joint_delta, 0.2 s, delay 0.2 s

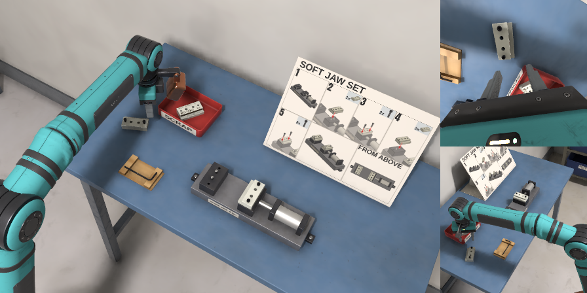R joints -9 16 82 0 82 61, 810 115 82, 0 0 -100, 79 61 0, 52. Camera 124 -525 1240, 49 27 -83, 55 -83 5

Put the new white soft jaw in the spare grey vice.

R470467569503465612500
